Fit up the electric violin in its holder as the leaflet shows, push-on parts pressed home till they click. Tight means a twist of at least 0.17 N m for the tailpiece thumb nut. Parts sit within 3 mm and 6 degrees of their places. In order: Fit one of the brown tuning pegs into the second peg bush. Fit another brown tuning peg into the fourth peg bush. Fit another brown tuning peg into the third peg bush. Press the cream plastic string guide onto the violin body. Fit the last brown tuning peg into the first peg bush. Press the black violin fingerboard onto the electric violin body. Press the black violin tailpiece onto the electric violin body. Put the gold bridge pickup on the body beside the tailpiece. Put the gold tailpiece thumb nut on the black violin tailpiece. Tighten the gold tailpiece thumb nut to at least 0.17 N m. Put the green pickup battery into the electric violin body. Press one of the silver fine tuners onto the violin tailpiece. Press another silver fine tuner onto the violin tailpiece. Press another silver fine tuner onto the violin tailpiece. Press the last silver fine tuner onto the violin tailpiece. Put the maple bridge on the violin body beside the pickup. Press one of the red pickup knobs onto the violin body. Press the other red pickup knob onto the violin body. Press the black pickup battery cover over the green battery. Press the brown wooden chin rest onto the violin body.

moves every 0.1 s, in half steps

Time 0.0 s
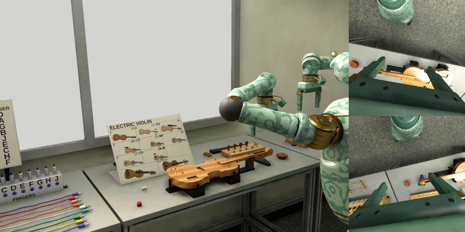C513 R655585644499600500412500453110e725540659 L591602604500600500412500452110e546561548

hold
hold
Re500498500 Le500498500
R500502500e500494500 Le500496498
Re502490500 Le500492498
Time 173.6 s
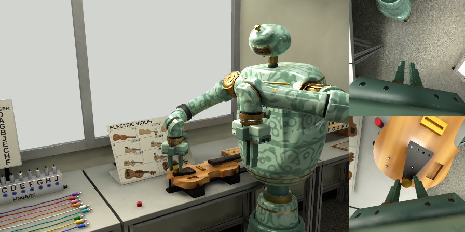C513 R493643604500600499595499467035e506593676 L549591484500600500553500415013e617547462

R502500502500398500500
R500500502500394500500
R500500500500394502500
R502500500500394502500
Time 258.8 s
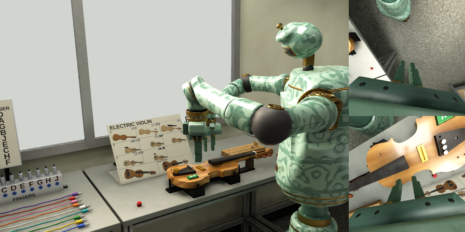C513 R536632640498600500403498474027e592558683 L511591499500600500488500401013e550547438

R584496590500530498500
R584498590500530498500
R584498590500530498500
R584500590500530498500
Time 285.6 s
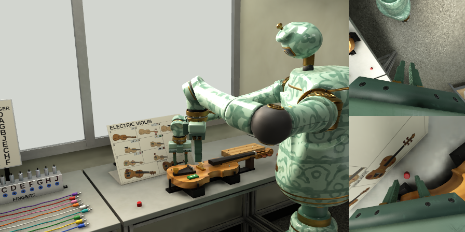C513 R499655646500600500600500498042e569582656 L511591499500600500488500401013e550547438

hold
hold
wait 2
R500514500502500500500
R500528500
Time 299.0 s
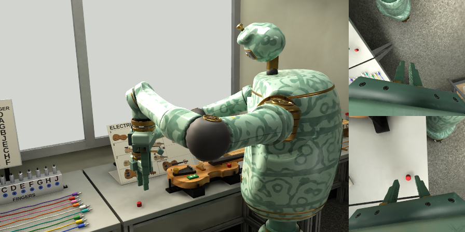C513 R457648571501600500551500414041e519585607 L473591476500600500488500401013e512547416

R476540485499508504500e493504451
R491528495e499504478
R498516500
R498508500
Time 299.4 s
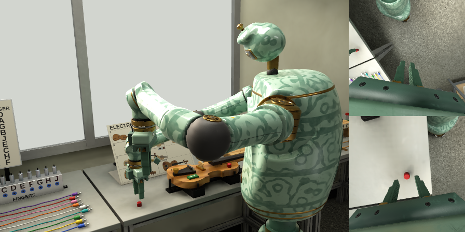C513 R454655569500600500548500412041e518586600 L473591476500600500488500401013e512547416

hold
hold
hold
hold
hold
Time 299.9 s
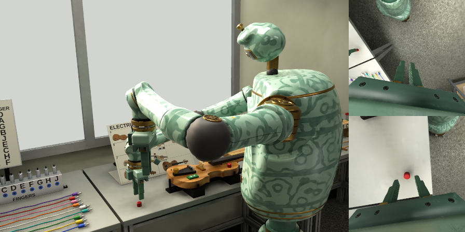C513 R454655569500600500548500412041e518586600 L473591476500600500488500401013e512547416

R502512500
R502526500
R502534500
R500534500
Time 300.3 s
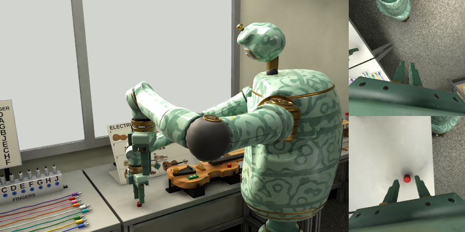C513 R454661569500600500548500412041e519588597 L473591476500600500488500401013e512547416

R500528498
R500520500
R500508500
hold
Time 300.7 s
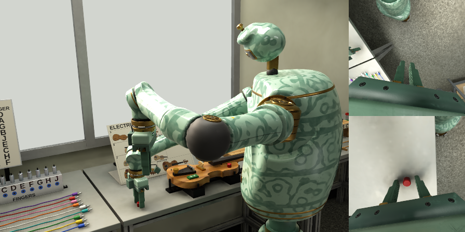C513 R454664569500600500548500412041e519589593 L473591476500600500488500401013e512547416

hold
hold
R502500500500500500460
hold
hold
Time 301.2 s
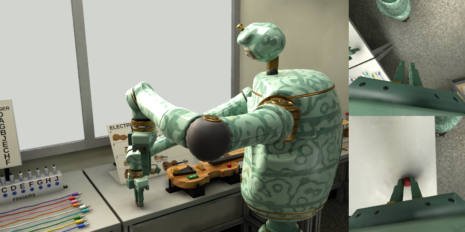C513 R454665569500600500548500412019e519589594 L473591476500600500488500401013e512547416

hold
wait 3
R502470502
R509442509
R532426529500492500500
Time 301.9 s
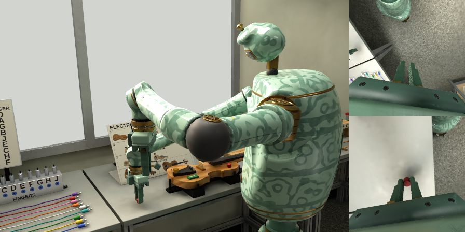C513 R454659570499600500548501412018e519588600 L473591476500600500488500401013e512547416

R558422548498484498500
R574422565498476498500
R579426570499474496500
R583430572501470496500
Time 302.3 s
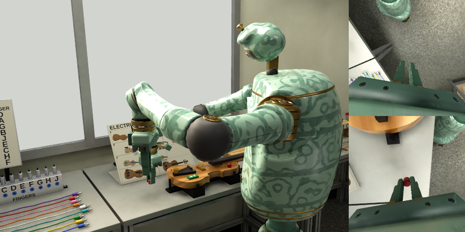C513 R468642582498600500561501421018e526583627 L473591476500600500488500401013e512547416

R587438573501468496500
R592452577501466496500
R596466582500466498500
R597480584500464498500
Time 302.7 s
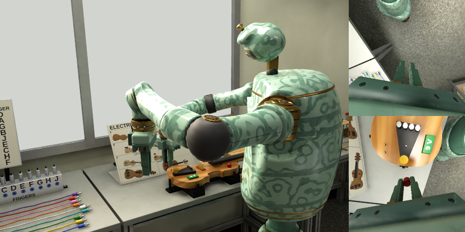C513 R487632598499600500578501438018e540575648 L473591476500600500488500401013e512547416

R597492586500464498500
R597498584499464496500
R599500584499464496500
R599502584500466498500
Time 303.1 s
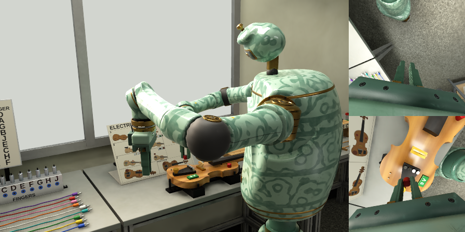C513 R507631616500600500592500461018e563570663 L473591476500600500488500401013e512547416

R599504584500466500500
R597508584500468498500
R595512584500470498500
R590516579500474500500
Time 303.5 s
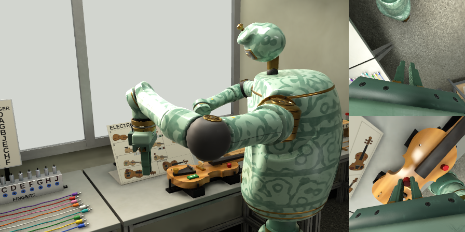C513 R528633634500600500599500484018e589561669 L473591476500600500488500401013e512547416

R583518572500480500500
R565522557500484500500
R547526541500488498500
R525528522
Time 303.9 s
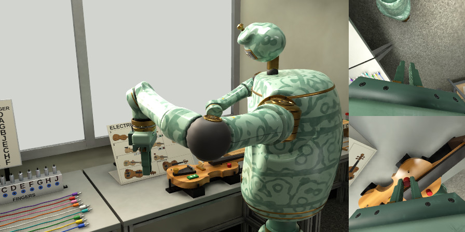C513 R542638647500600500600500497018e604553668 L473591476500600500488500401013e512547416

R509524507
R502514500
R500506500
hold
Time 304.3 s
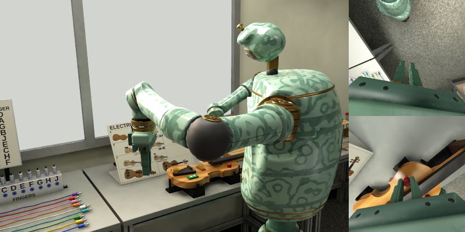C513 R543642648500600500600500497018e604554668 L473591476500600500488500401013e512547416

hold
hold
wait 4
R500502500500500502500
R500504502499502504500
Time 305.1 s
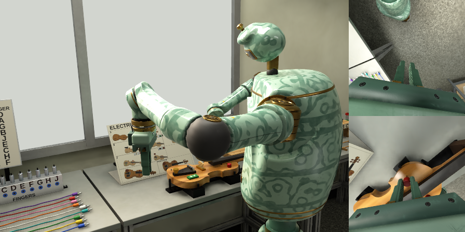C513 R543642648500600500600500497018e604554668 L473591476500600500488500401013e512547416

R502504502
R502504502502502502500
R502504500
R502508500
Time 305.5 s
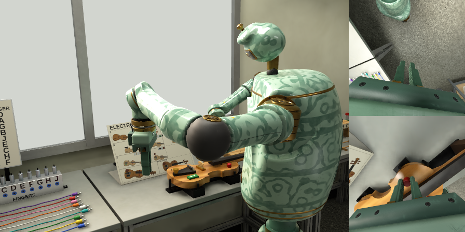C513 R543643648498600500600502496018e605554668 L473591476500600500488500401013e512547416

R500510500
R500510500
R500510500
R502510500
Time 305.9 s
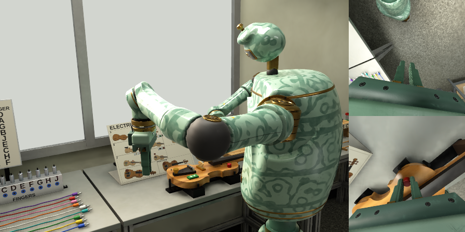C513 R543646649498600500600502496018e604555668 L473591476500600500488500401013e512547416

R502512500
R500512500
R500510500
R500512500
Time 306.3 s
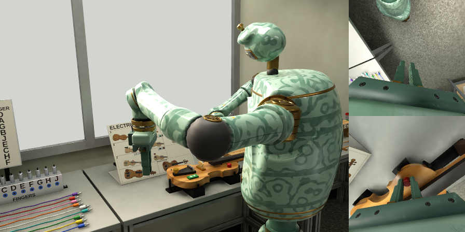C513 R543647649498600501600502496018e603555668 L473591476500600500488500401013e512547416

R500516500
hold
R500500502
R500500500
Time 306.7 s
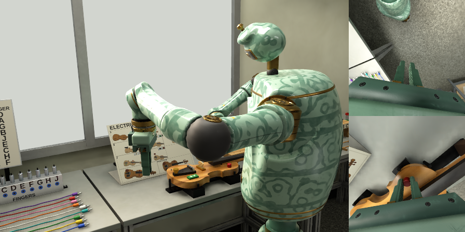C513 R543647649498600500600502496018e603555668 L473591476500600500488500401013e512547416

hold
hold
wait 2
R500496498
R500492498
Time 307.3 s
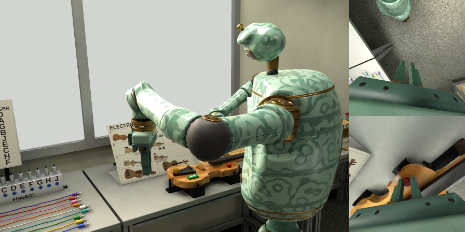C513 R543647649498600501600502496018e603555668 L473591476500600500488500401013e512547416

R500490498
hold
hold
hold
hold
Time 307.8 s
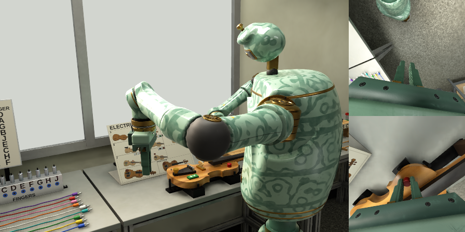C513 R543647649498600501600502496018e603555668 L473591476500600500488500401013e512547416

R500498500
R500502500
R502502498
R502500498500500500510
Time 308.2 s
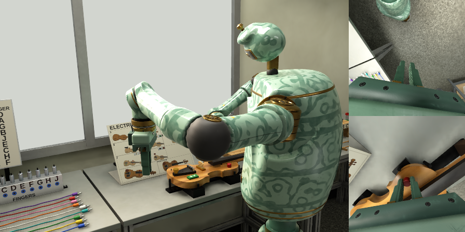C513 R543647649498600501600502496018e603555668 L473591476500600500488500401013e512547416

hold
hold
hold
R500496500
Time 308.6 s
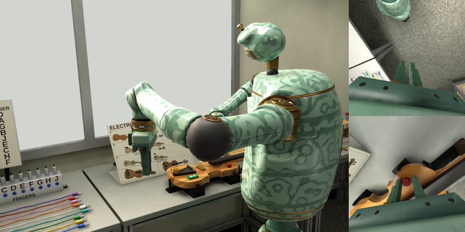C513 R543647648498600500600502496028e603555668 L473591476500600500488500401013e512547416

R500482500
R500464498500498500500
R502456498500486500500
R502456500500472500500
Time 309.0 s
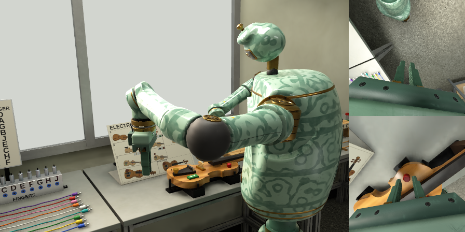C513 R543641648498600500600502500028e605553668 L473591476500600500488500401013e512547416

R500460500500460498500
R500466500498452498500
R500468500498450498500
R500470500498454498500
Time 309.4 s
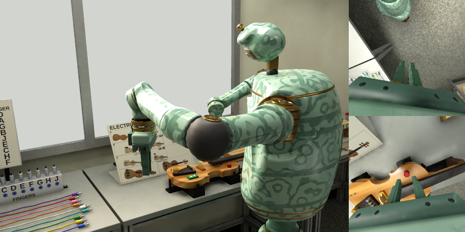C513 R543633648499600500595501533028e608550667 L473591476500600500488500401013e512547416

R500480500500472500500
R500494500500490500500
hold
hold
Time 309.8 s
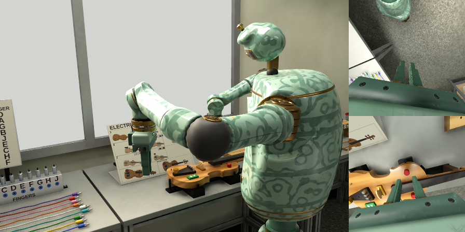C513 R543631648500600500590500545028e608550667 L473591476500600500488500401013e512547416

hold
B502498506
B507494517
B512489530
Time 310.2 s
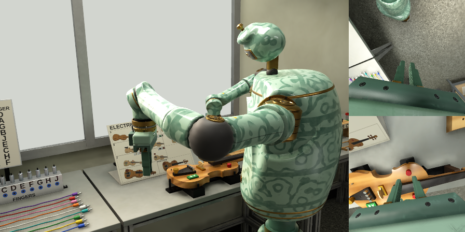C513 R540631648500600500589501546028e604550669 L473591475500600500490500400013e513547416

B516485542
B520482552
B523479561
B526477569
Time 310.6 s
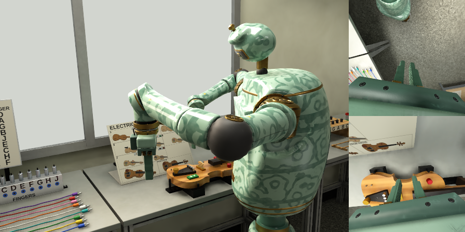C513 R515631648500600500581500559028e576550678 L476591467500600500505500400013e524547414

B529475574
B531473577
B531473578
B531474577
